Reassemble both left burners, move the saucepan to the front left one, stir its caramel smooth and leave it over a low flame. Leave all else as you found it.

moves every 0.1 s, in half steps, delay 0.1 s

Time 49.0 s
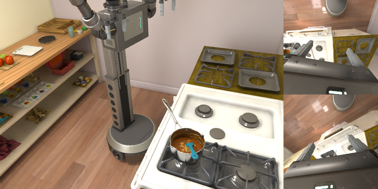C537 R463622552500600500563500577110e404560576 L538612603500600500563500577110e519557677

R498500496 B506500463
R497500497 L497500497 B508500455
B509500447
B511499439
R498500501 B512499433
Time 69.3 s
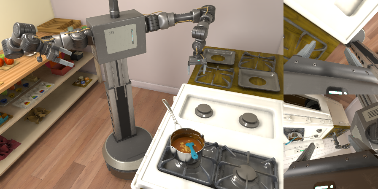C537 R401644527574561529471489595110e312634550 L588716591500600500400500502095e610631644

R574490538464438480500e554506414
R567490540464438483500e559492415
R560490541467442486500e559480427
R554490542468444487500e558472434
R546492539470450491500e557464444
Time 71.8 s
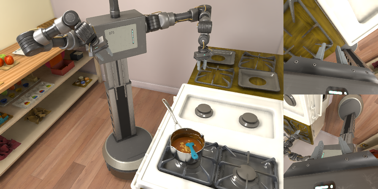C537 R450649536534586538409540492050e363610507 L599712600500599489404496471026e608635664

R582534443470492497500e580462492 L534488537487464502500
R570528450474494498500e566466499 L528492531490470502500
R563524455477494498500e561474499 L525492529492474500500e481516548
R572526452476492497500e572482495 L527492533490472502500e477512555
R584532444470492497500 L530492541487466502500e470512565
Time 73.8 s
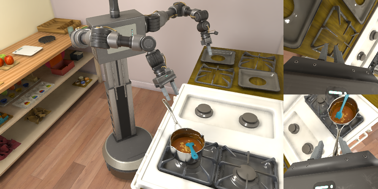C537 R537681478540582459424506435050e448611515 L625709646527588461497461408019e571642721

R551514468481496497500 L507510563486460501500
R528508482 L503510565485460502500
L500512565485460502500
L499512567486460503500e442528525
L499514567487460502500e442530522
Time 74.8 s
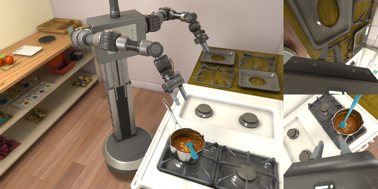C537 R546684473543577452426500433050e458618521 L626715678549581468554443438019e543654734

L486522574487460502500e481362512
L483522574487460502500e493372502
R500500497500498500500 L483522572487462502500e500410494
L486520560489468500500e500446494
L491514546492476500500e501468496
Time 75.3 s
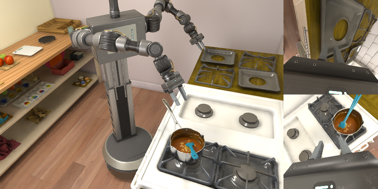C537 R546684473543577452426500433050e458618521 L622721695556579476571439464019e538632736

L494508527494486500500e499484499
hold
hold
hold
R500500500
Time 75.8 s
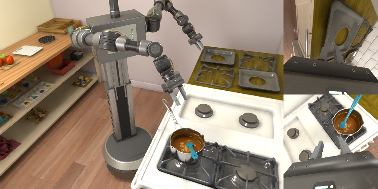C537 R546684473543577452426500433050e458618521 L621722700558579478574438473019e538627736

hold
L503510500e514498497
L507524498e534500490
L517546496e555506485
L522562496e556526486
L525560496e549536488
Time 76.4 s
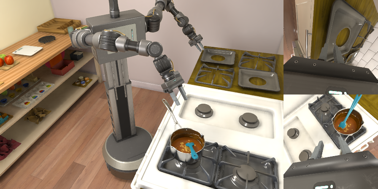C537 R546684473543577452426500433050e458618521 L623727699558579478574438472019e543627734

L520550496
L515532495
L513520495
L507510498
hold
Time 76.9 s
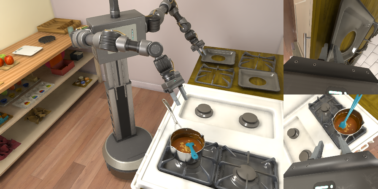C537 R546684473543577452426500433050e458618521 L628737698558579478574438472019e551635732

hold
L500500497500500500480
hold
hold
hold
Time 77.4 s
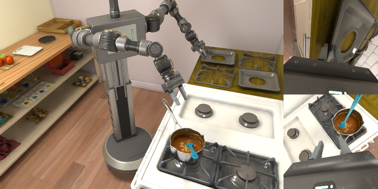C537 R546684473543577452426500433050e458618521 L628738698558579478574438472015e551635732

hold
hold
L500482500498500496500
L501460501497500492500
L501426501494500483500
L501402499492500479500e465440506
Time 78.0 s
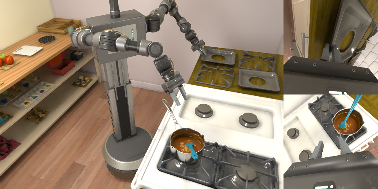C537 R547684473543577452426500433050e458618521 L628736698559577478572437473011e549634733

L504390484490500475500e484416494
L508394461490502475500e509412481
L510430427492500482500e529448478
L513468398e547484478
L513494379e561512478
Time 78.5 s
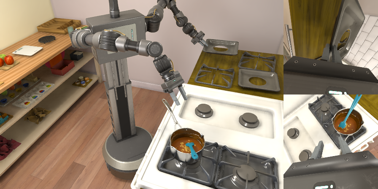C537 R546684473543577452426500433050e458618521 L630713692572564473560423477010e547618731

L513500376
L510500376499504499500
L510498376
L509498378
L510498376
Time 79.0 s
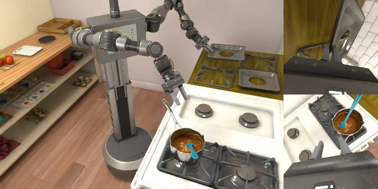C537 R547684473543577452426500433050e458618521 L632713666572563472559423478010e564622723

L512500378
L513500376
L512500378500502497500e582534426
L508498379e579544420
L506498378
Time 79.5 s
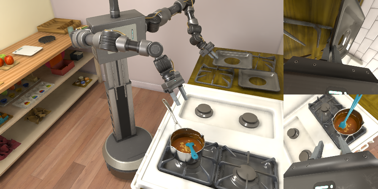C537 R547684473543577452426500433050e458618521 L636713634572563472559422477010e585628707

L503498375
L502500377
L500498375
L499498377
L496498377500502500500
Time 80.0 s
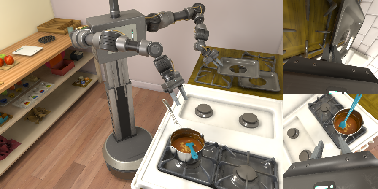C537 R546684473543577452426500433050e458618521 L637714605572563471558422477010e602640683

L492500379
L489500379e522534357
L486498379500500497500e514528355
L486498379e502522361
L485500378e496508366
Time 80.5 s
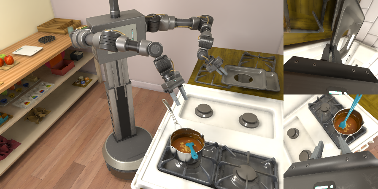C537 R546684473543577452426500433050e458618521 L635714576572563471559422477010e610651650

L483500379e487490369
L483498379499502499500e482486380
L482498380e474496389
L482500380
L482500380
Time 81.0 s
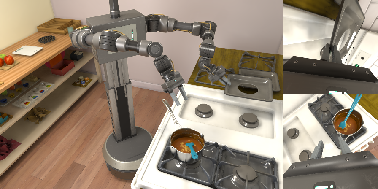C537 R546684473543577452426500433050e458618521 L632714546572563471558422476010e607651620

L482502380
L482504380
L483522392500502500500
L485542407
L489570441501502501500
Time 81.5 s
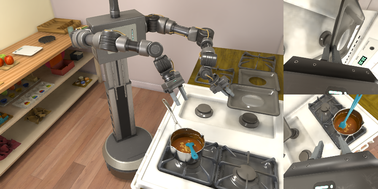C537 R546684473543577452426500433050e458618521 L628716518572563471559423476010e597653596

L493586472502502504500
L497580494
L500562503500500503500
L502534504
hold
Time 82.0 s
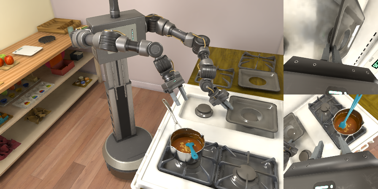C537 R547684473543577453426500433050e458618521 L627732510570566471560425474010e590661588

hold
hold
L499498501
L499500501502500504500
L500500503505498510500
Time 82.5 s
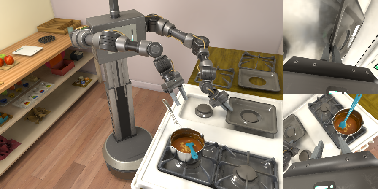C537 R546684473543577453426500433050e458618521 L627734510569566471561425475010e589662588

L500500503506498517500
L499500501508498518500
L501502501506500514500
L504504498503500508500
L504508498502500504500
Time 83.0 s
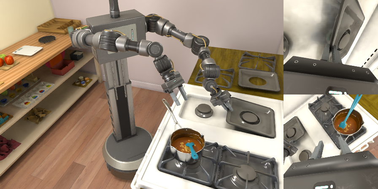C537 R546684473543577453426500433050e458618521 L627735510562575475569434472010e588661587

L503510497
L498512496
L494512495
L493514496
L493520499503500506500
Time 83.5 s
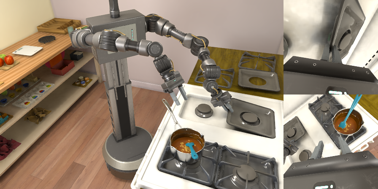C537 R546684473543577452426500433050e458618521 L627736510561576476570434472010e587662586

L493524502505502510500
L492530506505502513500
L493530507505502513500
L493528507505500513500
L495520506506500511510
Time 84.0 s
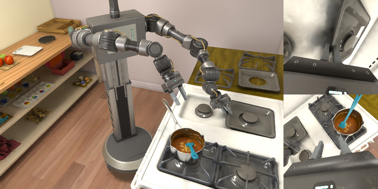C537 R546684473543577452426500433050e458618521 L626741510559577476572437471011e586664585

L496512504506500508509
L499504501503500506500
hold
hold
hold
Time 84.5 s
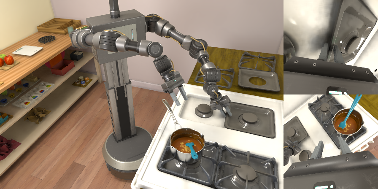C537 R546684473543577453426500433050e458618521 L625744511555580478574441469020e585665585

hold
L492486503
L483472506
L479456508
L478450509e516472509
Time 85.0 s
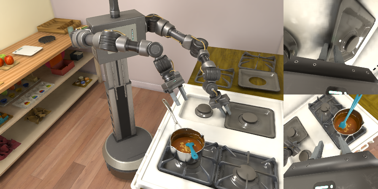C537 R546684473543577453426500433050e458618521 L623741511555581478575441470020e586664585

L485436508e513464504
L492424503e511454500
L499428501e508460500
L500444500
L500470500
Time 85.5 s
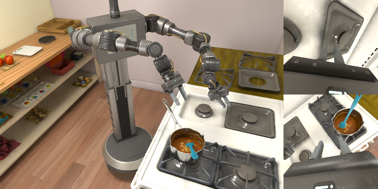C537 R546684473543577453426500433050e458618521 L621726512555581478575441470020e590655587

hold
hold
hold
L501498514504504498510
L500494533508510494500
L504488561514518491500
